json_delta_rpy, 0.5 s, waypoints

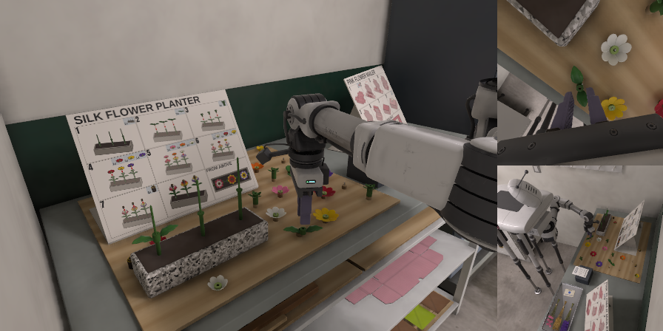R 491 241 67, 0 0 -100, 82 -57 0, 23. Base. Camera 73 671 443, 75 -52 -40, -58 -81 -4

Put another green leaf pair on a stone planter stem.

{"arm": {"position": {"x": 0.0, "y": 1.0, "z": -32.7}, "rotation": {"roll": -0.1, "pitch": 0.0, "yaw": 0.1}}}
